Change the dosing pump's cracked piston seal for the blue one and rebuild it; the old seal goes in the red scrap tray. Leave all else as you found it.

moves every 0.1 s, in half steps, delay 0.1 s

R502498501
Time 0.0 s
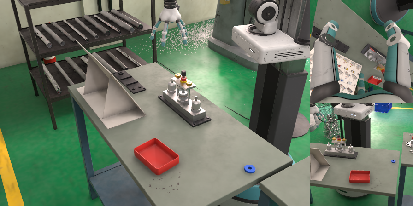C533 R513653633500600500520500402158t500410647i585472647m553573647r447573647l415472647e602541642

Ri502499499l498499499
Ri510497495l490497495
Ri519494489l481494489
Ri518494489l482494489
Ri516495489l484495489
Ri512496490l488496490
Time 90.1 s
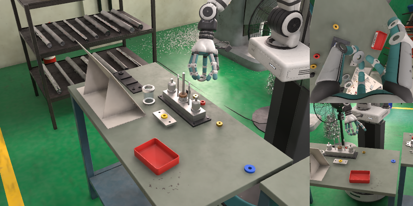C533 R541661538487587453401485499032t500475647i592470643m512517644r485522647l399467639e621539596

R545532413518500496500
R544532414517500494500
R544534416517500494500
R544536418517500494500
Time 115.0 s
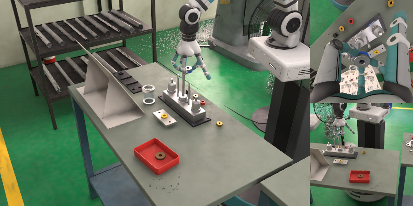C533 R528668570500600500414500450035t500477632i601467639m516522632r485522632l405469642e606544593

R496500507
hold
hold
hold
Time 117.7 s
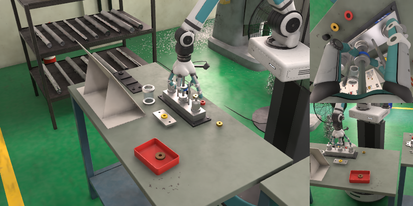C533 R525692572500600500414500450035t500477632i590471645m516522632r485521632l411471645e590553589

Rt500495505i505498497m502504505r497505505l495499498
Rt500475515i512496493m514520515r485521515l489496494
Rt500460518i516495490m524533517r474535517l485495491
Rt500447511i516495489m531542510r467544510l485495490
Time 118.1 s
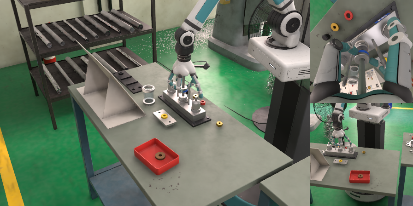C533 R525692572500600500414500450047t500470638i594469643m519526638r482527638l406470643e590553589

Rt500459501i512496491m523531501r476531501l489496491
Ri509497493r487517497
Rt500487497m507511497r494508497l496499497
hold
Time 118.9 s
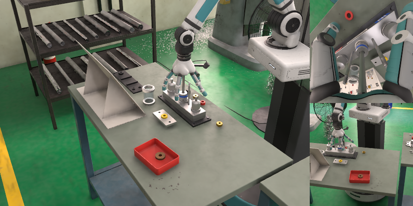C533 R525690572500600500414500450154t500416647i611464631m550569647r449570647l388463630e591552590

R502410501m493491500r506491500l499500499
R500406502t500504500m493491500r506491500
R497414503t500503500m493491500r506491500
R484438510t500505500m494491500r507491500
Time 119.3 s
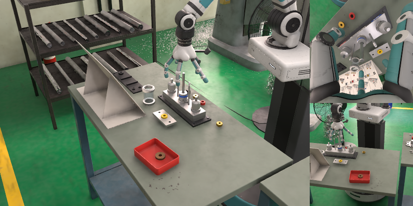C533 R525672572499600500414500450129t500427647i611464631m542558647r457559647l389464631e602546593

R467466516t500506500m494491500r507491500
R446502523t500507500m494491500r507491500
R428528527t500508500m497496500r506493500
R423542530t500508500m497496500r503496500
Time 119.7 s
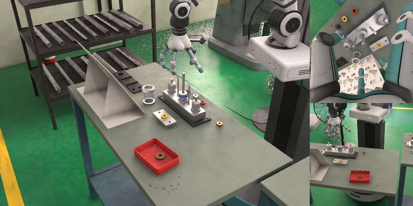C533 R518664575500600500414500450108t500434647i611464631m535548647r464549647l389464631e601546594

R425548530t500508500r502497500
R429554529t500497500m499499500
R431558529t500501499i500500499m497495499r503495499l499500499
R432560526t500502500i502500498m500499500r500499500l498499498
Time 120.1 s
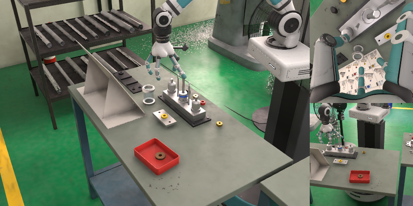C533 R501675581501600500414501450096t500442647i611464631m532544647r468544647l389464631e584556594

R436558525499502502500
R451548520t500501500i503499497
R469536516t500503500m500501500r499501500
R485518508m500501500r500501500
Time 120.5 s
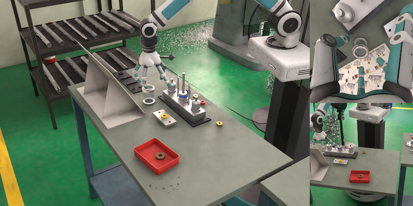C533 R487688586501600500413500450093t500443647i610465632m532543647r468543647l388464630e571568595

hold
hold
R502498501
R502502501t500502500m499499500r501498500l499500499
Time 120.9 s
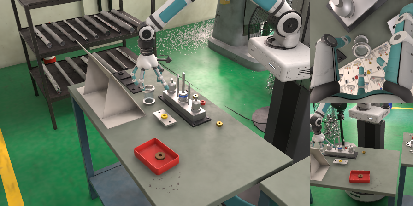C533 R485690587500600500413500450092t500446647i610464632m532544647r468544647l388463630e569571596

R500516502t500505500m497496500r503496500
R498530500t500509500m495493500r505493500
R498532500t500511500m493491500r507491500
R500526502t500511500m493490500r507490500
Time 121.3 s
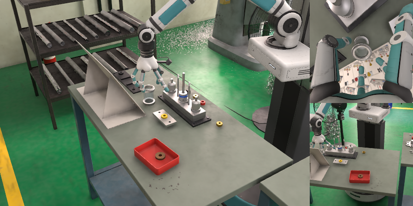C533 R484694587500600500413500450084t500450647i610464632m530541647r470541647l389464631e568573595

R502514501t500511500m493490500r507490500
Rt500511500m493490500r507490500
Rt500503499m499498499r501498499
Rt500506497i502499498m498497498r503497498l500500499
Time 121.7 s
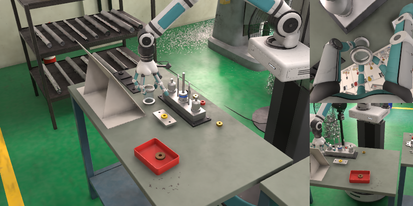C533 R484698587500600500413500450058t500463647i610464632m522530647r478530647l389464631e566575595

R500498502t500510495i499500501m495494496r504494496l503501502
Rt500513495i495501504m494491496r506492496l506502505
Ri494502505l506502505
Ri493502505l504501503
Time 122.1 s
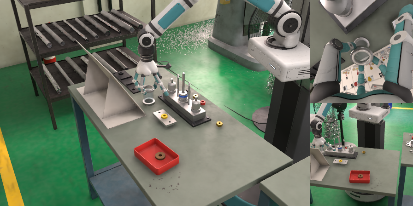C533 R484698587500600500413500450055t500465646i608465633m521529646r479528646l394466636e566575595

Ri494502504m494491497l502501502
Ri495502504
R502494501i494502504
hold
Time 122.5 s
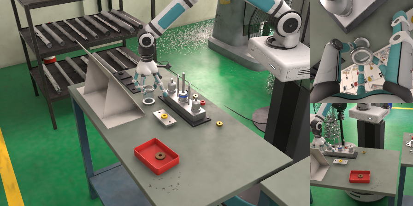C533 R484698587500600500413500450054t500465646i601467639m521529646r479528646l400468640e566575595

Ri498501501l501500500
Ri498501501r506493498l501500501
Ri498501501l502501501
Ri497501502l504501502
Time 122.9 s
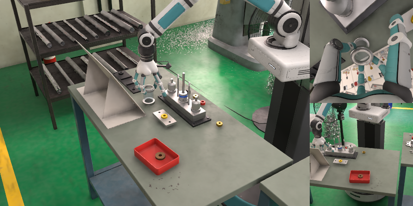C533 R484698587500600500413500450054t500465646i596469642m521529646r479528646l401468640e566574595

R502480501i497501501r506493497l503501502
R502452501i498501501l504501502
R510424500l504501502
R521404495i497501501l502501501
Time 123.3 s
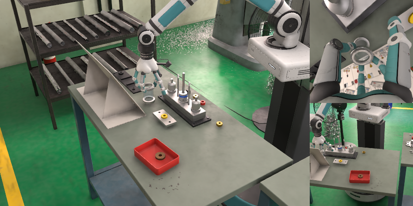C533 R484693587500600500413500450054t500465646i593470644m521529646r480528646l404469642e568572595

R534396488l503501501
R547400483
R561410480
R569416478t500510497i499500500r506493497l503501501
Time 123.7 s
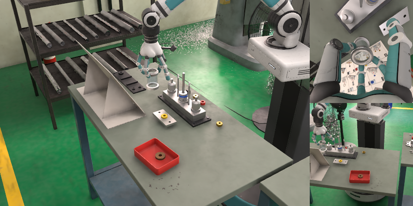C533 R491673584499600500413499451054t500465646i590471645m521529646r480528646l408470644e580560595

R575422476
R578426474
R582434473
R588442471
